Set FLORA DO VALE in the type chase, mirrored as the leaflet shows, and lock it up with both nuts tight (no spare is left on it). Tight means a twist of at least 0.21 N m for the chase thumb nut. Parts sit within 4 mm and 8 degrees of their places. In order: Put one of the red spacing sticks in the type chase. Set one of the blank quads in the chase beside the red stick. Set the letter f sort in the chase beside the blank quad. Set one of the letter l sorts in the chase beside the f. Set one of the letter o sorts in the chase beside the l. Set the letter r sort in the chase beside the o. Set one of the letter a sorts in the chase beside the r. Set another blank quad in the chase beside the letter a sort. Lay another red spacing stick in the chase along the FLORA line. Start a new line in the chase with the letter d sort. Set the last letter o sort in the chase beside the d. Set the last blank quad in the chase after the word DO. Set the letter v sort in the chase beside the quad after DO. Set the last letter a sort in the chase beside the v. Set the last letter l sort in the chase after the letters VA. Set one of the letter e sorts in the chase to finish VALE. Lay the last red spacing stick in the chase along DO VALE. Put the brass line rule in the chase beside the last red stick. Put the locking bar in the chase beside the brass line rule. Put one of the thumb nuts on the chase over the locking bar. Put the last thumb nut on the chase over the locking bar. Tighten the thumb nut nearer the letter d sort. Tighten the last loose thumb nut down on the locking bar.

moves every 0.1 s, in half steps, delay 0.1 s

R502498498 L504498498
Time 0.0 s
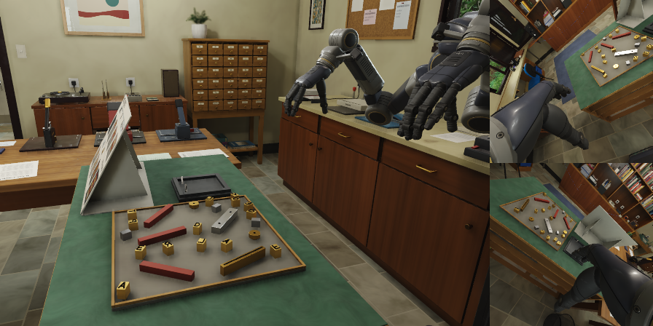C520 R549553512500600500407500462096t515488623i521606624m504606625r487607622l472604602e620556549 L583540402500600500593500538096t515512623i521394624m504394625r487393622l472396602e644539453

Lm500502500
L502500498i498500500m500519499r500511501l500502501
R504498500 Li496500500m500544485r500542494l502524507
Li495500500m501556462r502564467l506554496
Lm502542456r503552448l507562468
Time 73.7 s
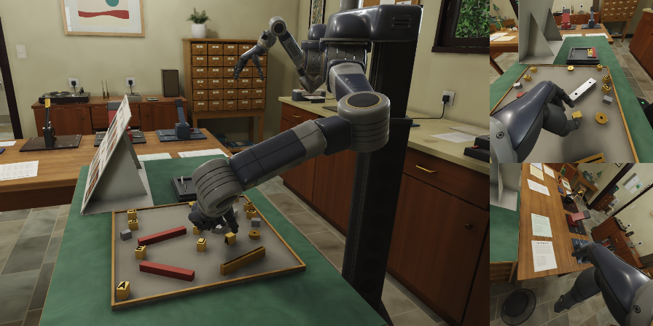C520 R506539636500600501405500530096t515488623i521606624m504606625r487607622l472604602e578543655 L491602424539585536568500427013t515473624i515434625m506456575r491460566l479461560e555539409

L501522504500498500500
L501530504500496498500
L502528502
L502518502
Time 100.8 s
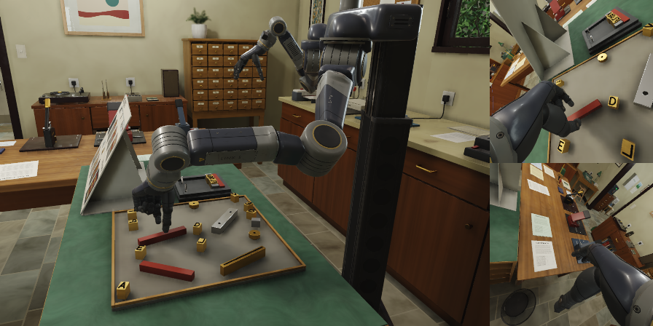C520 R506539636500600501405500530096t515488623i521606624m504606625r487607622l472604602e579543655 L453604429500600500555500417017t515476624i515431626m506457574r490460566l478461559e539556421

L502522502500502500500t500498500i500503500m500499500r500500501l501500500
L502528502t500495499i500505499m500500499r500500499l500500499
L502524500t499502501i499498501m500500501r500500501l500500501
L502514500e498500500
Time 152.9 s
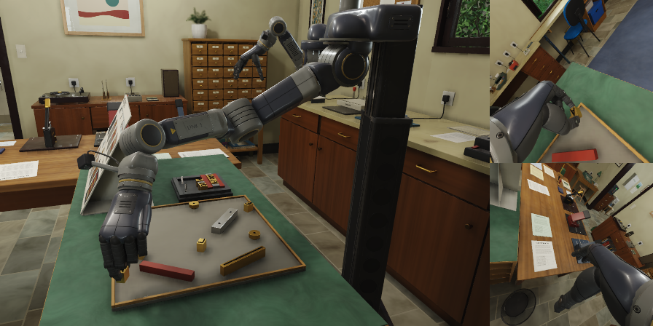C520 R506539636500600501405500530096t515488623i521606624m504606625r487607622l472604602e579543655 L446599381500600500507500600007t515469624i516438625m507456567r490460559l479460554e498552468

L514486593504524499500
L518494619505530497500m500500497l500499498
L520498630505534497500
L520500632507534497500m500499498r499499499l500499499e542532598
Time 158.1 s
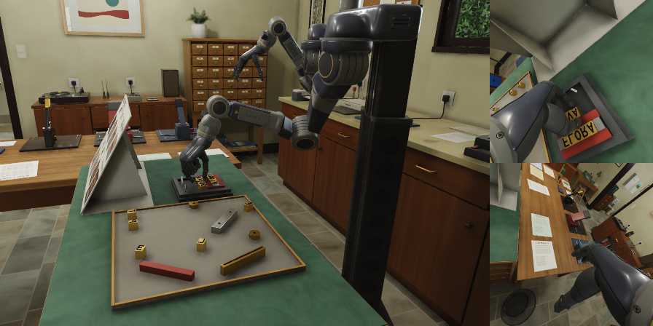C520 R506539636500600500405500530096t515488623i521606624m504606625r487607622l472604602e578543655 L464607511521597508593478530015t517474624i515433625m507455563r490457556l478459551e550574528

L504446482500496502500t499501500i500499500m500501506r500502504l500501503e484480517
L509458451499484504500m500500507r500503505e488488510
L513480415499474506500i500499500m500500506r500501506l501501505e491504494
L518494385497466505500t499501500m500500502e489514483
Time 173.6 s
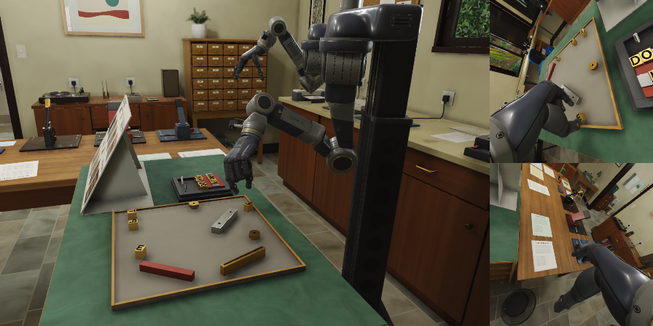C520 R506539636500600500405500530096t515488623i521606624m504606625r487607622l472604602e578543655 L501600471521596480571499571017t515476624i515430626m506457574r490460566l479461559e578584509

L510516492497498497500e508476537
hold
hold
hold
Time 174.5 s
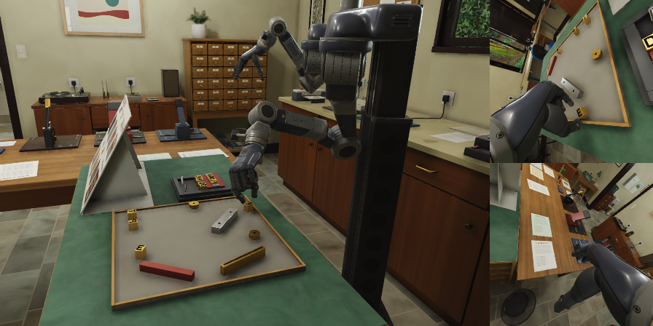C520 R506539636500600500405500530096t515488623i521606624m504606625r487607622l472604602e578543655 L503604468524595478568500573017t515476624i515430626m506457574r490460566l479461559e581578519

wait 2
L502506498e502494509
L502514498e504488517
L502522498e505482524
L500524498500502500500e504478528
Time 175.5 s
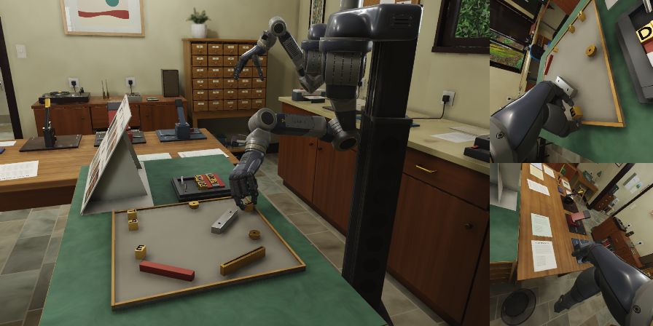C520 R506539636500600500405500530096t515488623i521606624m504606625r487607622l472604602e578543655 L504609468524595478569500572017t515476624i515430626m506457574r490460566l479461559e582573526

hold
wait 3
Lt500495500i500506500
hold
Li500506500
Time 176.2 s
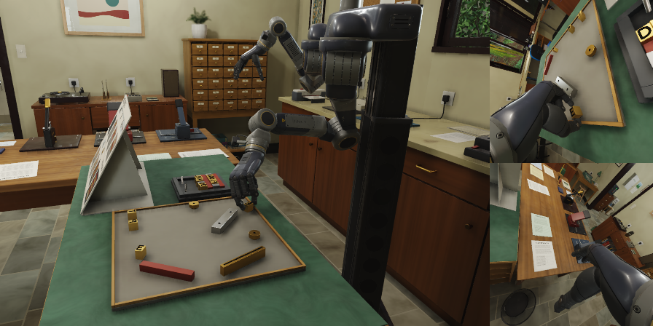C520 R506539636500600500405500530096t515488623i521606624m504606625r487607622l472604602e578543655 L504609468524595478569500572016t515475624i515431626m506457574r490460566l479461559e582573527

Lt500496500i501507500
Lt500496500i500502499
Lt499500500i500503499
Lt500495499i501508498m500500499r500500499
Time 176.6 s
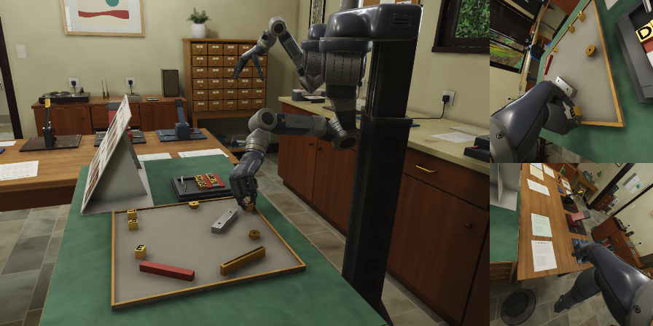C520 R506539636500600500405500530096t515488623i521606624m504606625r487607622l472604602e578543655 L504609468524595478569500572009t515471625i515437626m506457574r490460566l479461559e582573527

Lt501490497i502513497m500500497r500500497l500500498
Lt501485495i502516495
Li502514495m500500497r500500497l501500497
L500494498t501485495i502515495m500500497r500500497l501499497
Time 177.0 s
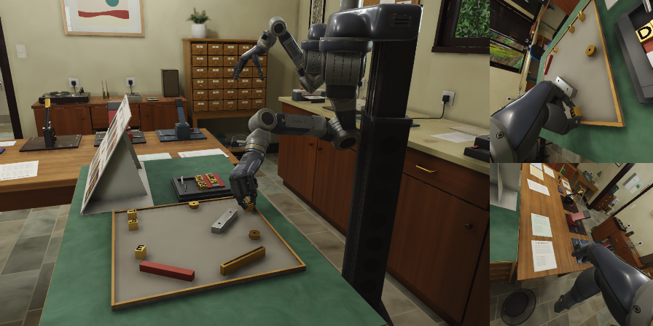C520 R506539636500600500405500530096t515488623i521606624m504606625r487607622l472604602e578543655 L504609468524595478569500572008t515470624i515438626m506456572r490460564l479461558e582573527

L500486498m500500497e493492513
L502470498m500500497r500500497l500500498e485478531
L502450500t501485496m500500497r500499497l500500498e474462550
L489446512500504500500e469462546
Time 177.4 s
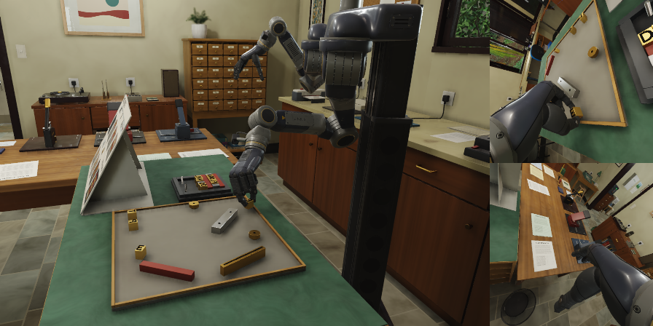C520 R506539636500600500405500530096t515488623i521606624m504606625r487607622l472604602e578543655 L504606468524595478569500572007t515470624i515439626m506456569r490460561l479460555e580570530

L472460533502510498500m500500497r500499497l500499498e471474530
L452480557505516495500
L433494581506522493500t502485496m500500497r500499498l500499498
L421500597506526491500e459492511
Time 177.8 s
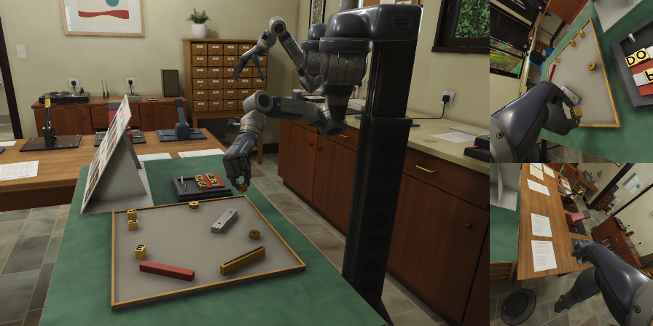C520 R506539636500600500405500530096t515488623i521606624m504606625r487607622l472604602e578543655 L497597476524595478574497567008t515470624i515439626m507456565r490459557l478460552e573564538

L417500602506528491500
L417500602508528492500m500499499r500499499l500499499
L415500604508528492500
L418506600506528491500
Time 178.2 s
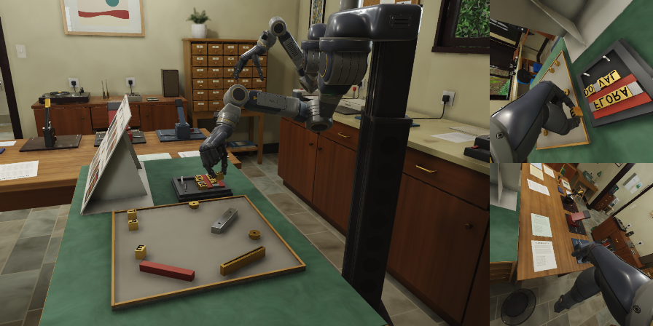C520 R506539636500600500405500530096t515488623i521606624m504606625r487607622l472604602e578543655 L481597495526594477584490553008t516470624i515439626m507456563r490458557l478459551e562561541

L426520592506526493500e446472512
L443524571505518495500
L468512542505510497500
L488502518502506500500
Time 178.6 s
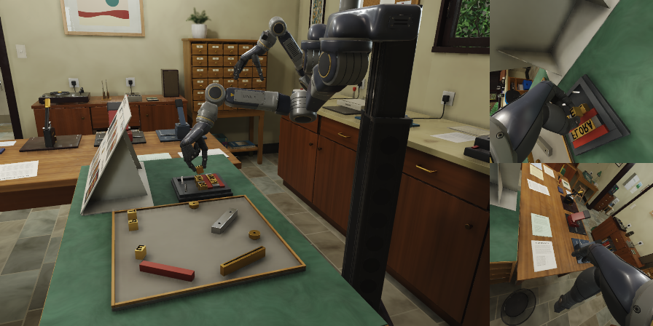C520 R506539636500600500405500530096t515488623i521606624m504606625r487607622l472604602e578543655 L463600518528593475592481534008t516470624i515439626m507455563r490457556l478458551e550555544

L499500506
L502500500
L502500498502500500500
L500500498
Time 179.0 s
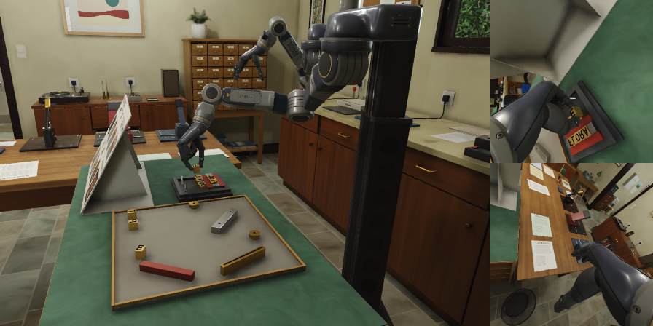C520 R506539636500600500405500530096t515488623i521606624m504606625r487607622l472604602e578543655 L461601520528593474593481531008t516470624i515439626m507455563r490457556l478458551e549554544

L500504498
L500512498502498502500
L500518498
L502516498502498502500
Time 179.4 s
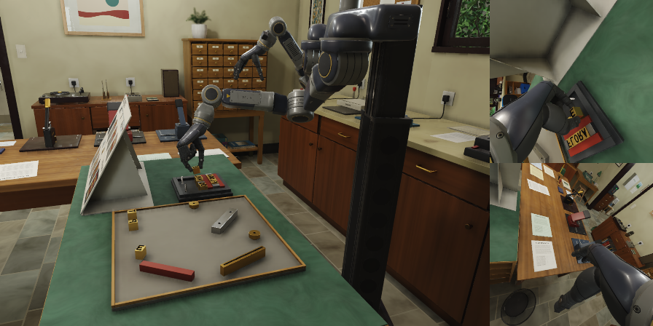C520 R506539636500600500405500530096t515488623i521606624m504606625r487607622l472604602e578543655 L460602520527593475593481532008t516470624i515439626m507455563r490457556l478458551e549555543

L503510495
L504504493
L503506495
L503514497
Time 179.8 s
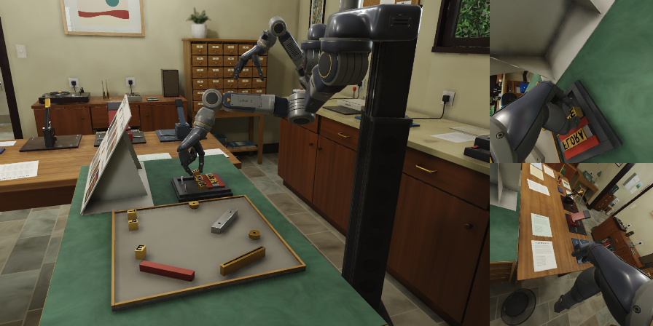C520 R506539636500600500405500530096t515488623i521606624m504606625r487607622l472604602e578543655 L461605520526593476593482533008t516470624i515439626m507455563r490457556l478458551e549557542

L502516498
L502508498
hold
hold
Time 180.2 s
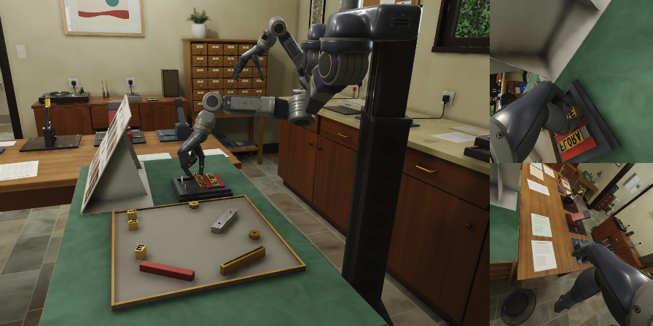C520 R506539636500600500405500530096t515488623i521606624m504606625r487607622l472604602e578543655 L461607520526594476593482532008t515470624i515439626m507455563r490457556l478458551e550558542

L503502497t501492498i501508498
L503502495t500499500i500501500
Lt500502500i500499500
Lt500503500i500498500
L503502497t500504500i500497499
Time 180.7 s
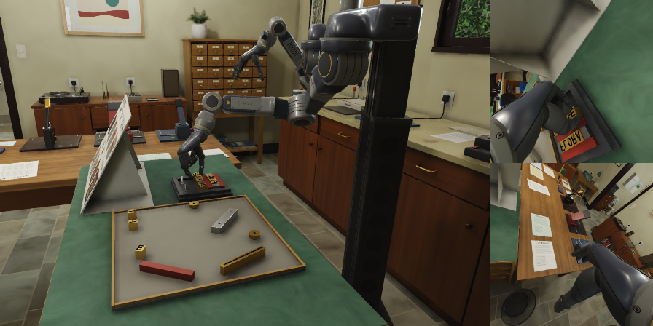C520 R506539636500600500405500530096t515488623i521606624m504606625r487607622l472604602e578543655 L461607520526594476593482532010t515471624i515437626m507455563r490457556l478458551e550558542

L502500498t500506500i500494499m500500502r500501502l500501501
L502490498t500506500m500503504r500503503l501502505
L503476497t501505500m500501506r500502506l500501504
L502458492500498500500t500500501i500499500m500500506r500501504l501502504e495478511
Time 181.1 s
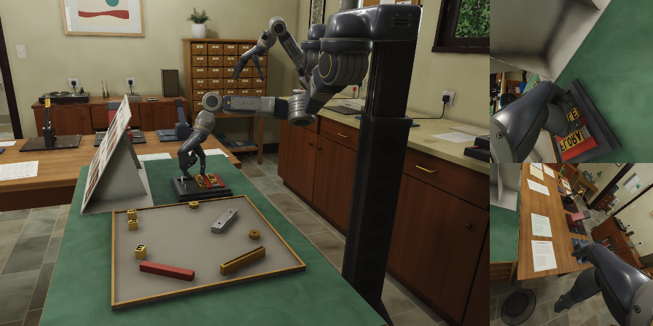C520 R506539636500600500405500530096t515488623i521606624m504606625r487607622l472604602e578543655 L461607520527593476593482533016t515475624i515433625m507455564r490458557l478459551e550558542

L502448480500494500500t500498500m500500506r500500503l500501504e491472514
L502460445503488503500m500500505r500500502l501501504e487486505
L502480408505480507500r500500502e481502494
L503494380504474509500r500500502e472508488
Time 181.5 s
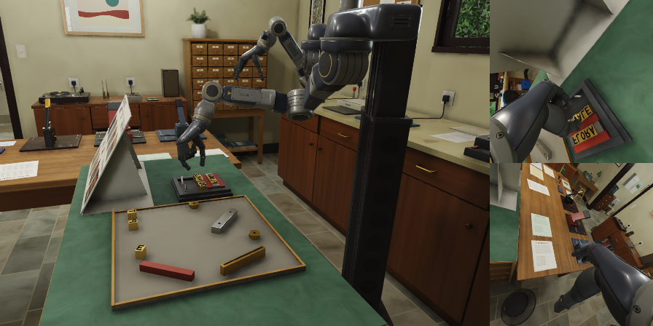C520 R506539636500600500405500530096t515488623i521606624m504606625r487607622l472604602e578543655 L461598514527594478591482537017t515476624i515430625m507457572r490460562l478461558e548554544

L502498365506470510500r500500502l500500501e459508483
L503498361506470510500r500500502e450506478
L505498362506470510500m499500501e443506473
L505500362504470511500r500500501e438504467
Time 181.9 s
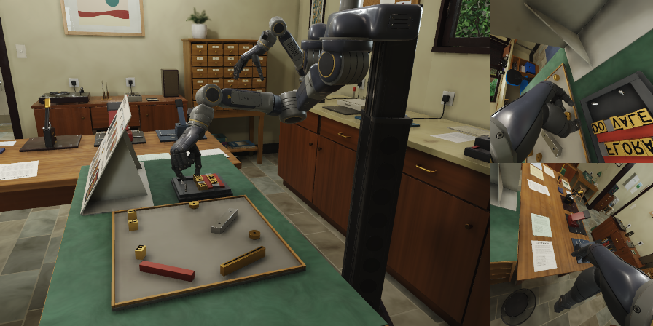C520 R506539636500600500405500530096t515488623i521606624m504606625r487607622l472604602e578543655 L461597487524596488582486555017t515476624i515430625m507457573r490460565l479461559e539555540

L505500362504470511500e433502462
L505498362503470513500e429500453
L505498362501470513500e428498445
L504500364501470513500e429498435
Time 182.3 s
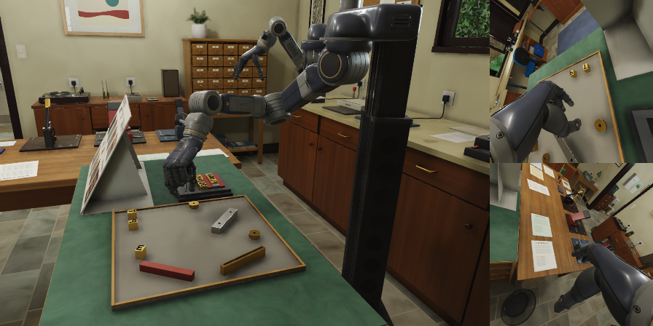C520 R506539636500600500405500530096t515488623i521606624m504606625r487607622l472604602e579543655 L461597460519598496570490570017t515476624i515430625m506457574r490460566l479461559e524555531

L504500364499470512500e430496427
L504498364499470512500e434492420
L504498364499470512500e440490413
L506502366499470512500e449490409
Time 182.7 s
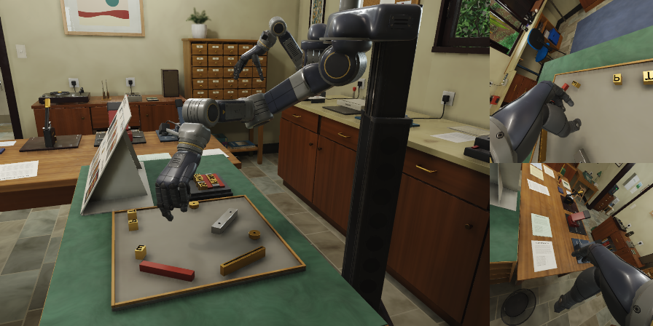C520 R506539636500600500405500530096t515488623i521606624m504606625r487607622l472604602e579543655 L462597426509600500550495586017t515476624i515430625m506457574r490460566l479461559e508554515

L504510374497472512500e459492411
L502524400496478509500e477500427
L501536433496486507500
L501530467
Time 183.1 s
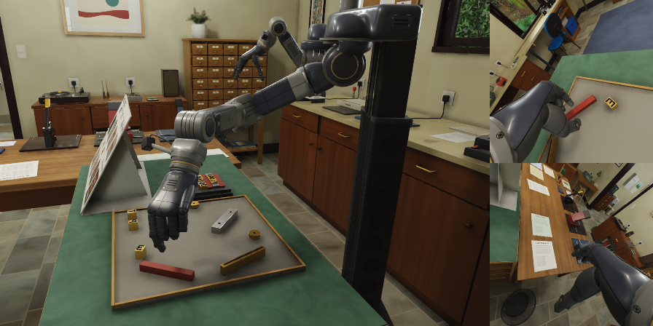C520 R506539636500600500405500530096t515488623i521606624m504606625r487607622l472604602e579543655 L462600400502600501532499595017t515476624i515430625m506457574r490460566l479461559e499552496

L500516492500498502500
L500504500
hold
hold
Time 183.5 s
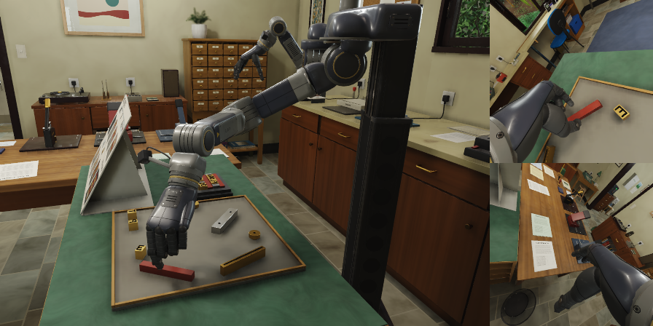C520 R506539636500600500405500530096t515488623i521606624m504606625r487607622l472604602e579543655 L462604395500600501529500596017t515476624i515430625m506457574r490460566l479461559e499554492

hold
L502506500
L502514500t500495499i500504499m500500499r500500499l500500499
L500524502t500498500i500502500m500499500r500500501l501500500
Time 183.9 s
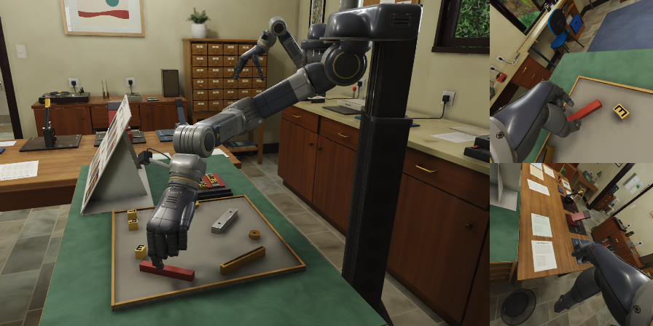C520 R506539636500600500405500530096t515488623i521606624m504606625r487607622l472604602e579543655 L462605395500600500529500596017t515476624i515430625m506457574r490460566l479461559e499554492

L500528502498500500500t500498500i500502500r499500500
L502524500t501494499i501506499m500500498r500499499l500500499
L502514500t500501500i499500500m500500501r500499500l500500501
L502506500t500495499i500504499m500500499r500500499l500500499
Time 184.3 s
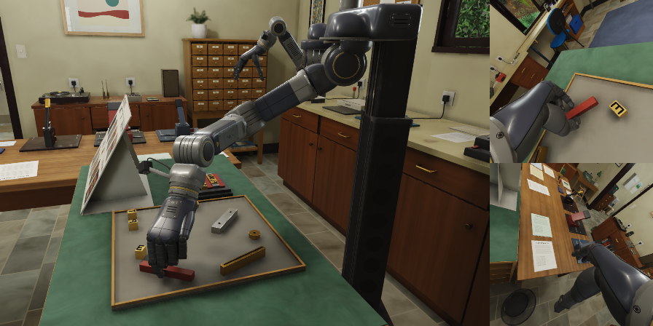C520 R506539636500600500405500530096t515488623i521606624m504606625r487607622l472604602e579543655 L462610396500600499529501596010t516471623i516435624m506456573r490460565l479461559e501557492

L502502498t499502501i499498501m500500502r500500501l500500501
L502500498t500498500i500502500m501500500
Lt501493498i501507498m500500498r500500498l500499498
Lt500498500i500502500m500500501r500500501l501500500
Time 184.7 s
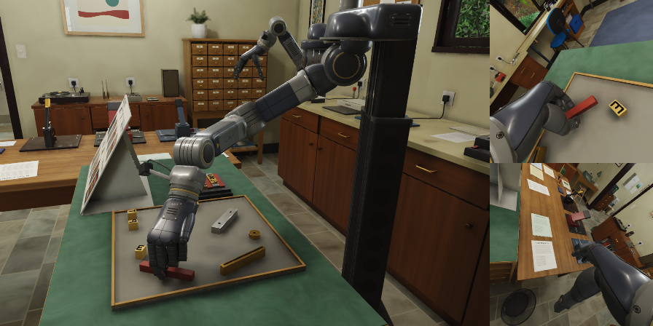C520 R506539636500600500405500530096t515488623i521606624m504606625r487607622l472604602e579543655 L462611396500600499529501596010t515471624i515434625m506457574r490460566l479461559e501557492

Lt500499501i500501501r500500501l500500501
Lt499503501i499498501m500500502l500500501
Lt500494499i500506499m500500498r500500498l500500499
Lt501487496i502512496m500500497r500500497l501500497
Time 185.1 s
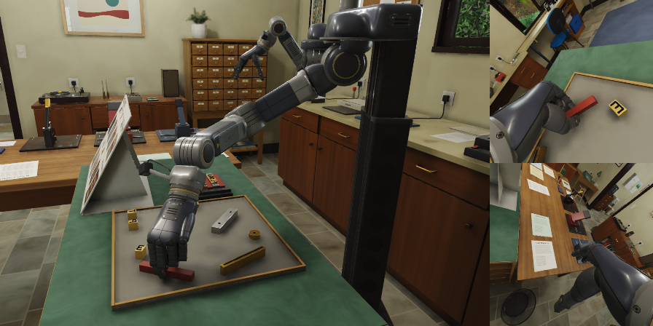C520 R506539636500600500405500530096t515488623i521606624m504606625r487607622l472604602e579543655 L462611396500600499529501596007t515469624i515437625m506457574r490460566l478461559e501557492

Lt500497501i500503501m500500501r500500501l500500501
Lt500499500i500501500m500500501r500500501l500500501
Lt501495498i501507498m500500499r500500499l500500499
Lt501488496i502512495m500500497r500500497
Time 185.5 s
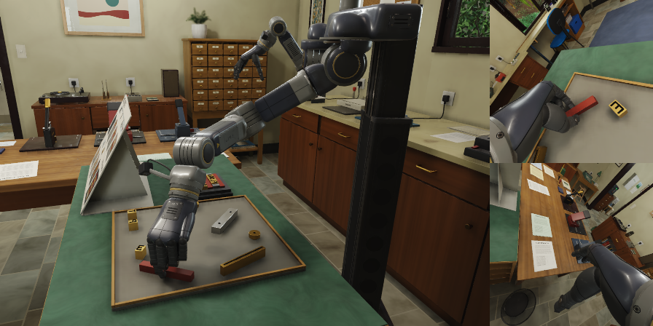C520 R506539636500600500405500530096t515488623i521606624m504606625r487607622l472604602e579543655 L462611396500600499529501596004t515467624i515438626m506457574r490460566l479461559e501557492

Lt501488496m500500497
Lt501487496i502512496m500500497r500500497l501499497
L502490500m500500497r500500497
L502476500m500500497
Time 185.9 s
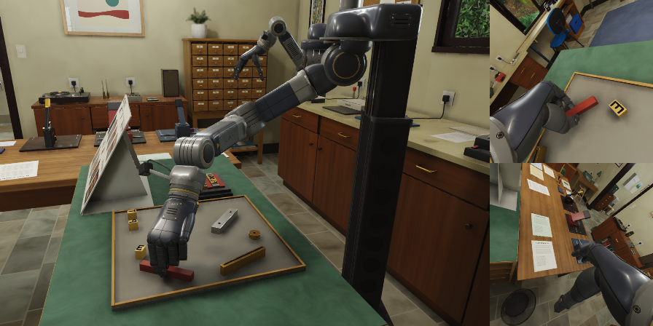C520 R506539636500600500405500530096t515488623i521606624m504606625r487607622l472604602e579543655 L462611396500600499529500596002t515466624i516440625m507457570r490460562l479460556e501557492

L502456500m500500497r500500497l500500498e487480503
L502440502e482470506
L500444518502506500500m500500497r500499497l500500498
L499460543502512500500
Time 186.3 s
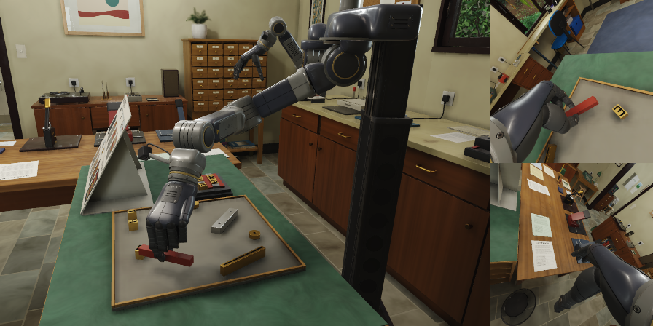C520 R506539636500600500405500530096t515488623i521606624m504606625r487607622l472604602e579543655 L462601397500600499530501596002t515466624i516440625m507456567r491460559l479460553e499553493

L498480582504520499500
L497494614505528497500m500499498r499499499l500499499e533506581
L496498628505532497500e543508590
L496500634507534495500e551508585
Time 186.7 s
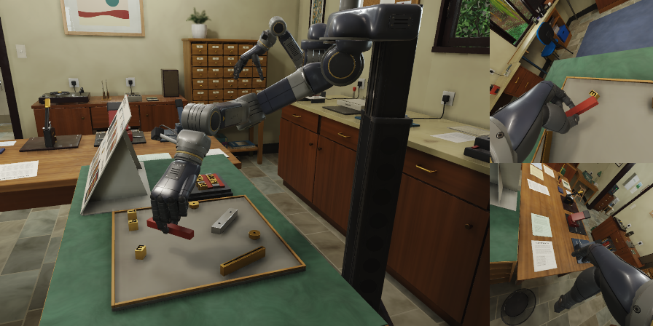C520 R506539636500600501405500530096t515488623i521606624m504606625r487607622l472604602e579543655 L461597417501600502546498589003t515466624i516440625m507456564r490459557l479459552e503553506

L496502636507534495500m500499499r500499499l500499499e558506581
L494502634507534495500e561502575
L494500634505534495500e563500567
L494500636505534495500e566498560
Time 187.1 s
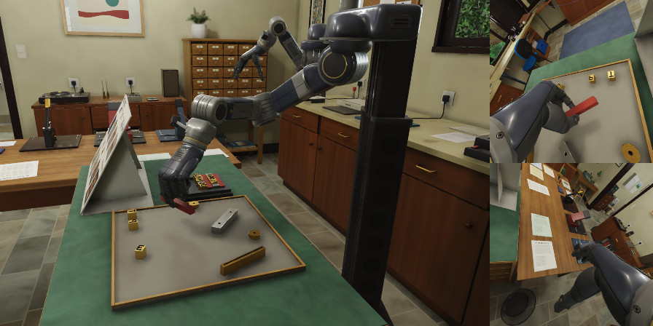C520 R506539636500600500405500530096t515488623i521606624m504606625r487607622l472604602e579543655 L459597447505600505567493574003t515466624i516440625m507455563r490458556l478458551e516554524

L494500636505534495500e564496551
L494500634505534495500e562494545
L494502634506534493500e557490539
L492502634506532493500e552490532
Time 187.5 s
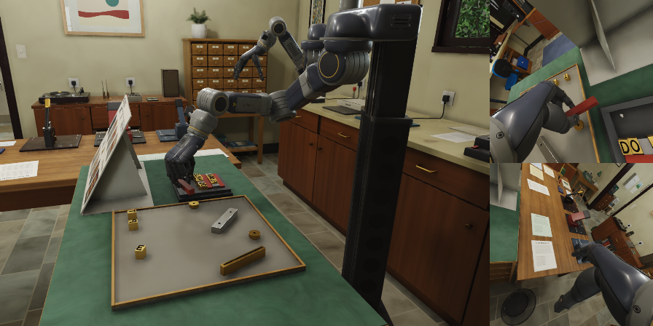C520 R506539636500600500405500530096t515488623i521606624m504606625r487607622l472604602e579543655 L458597478510599506583488554003t515466624i516440625m507455563r490458556l478458551e531554537

L494514626505530495500e548496523
L496526610503528495500e540502515
L498526573503520497500e525504508
L500518537502510498500
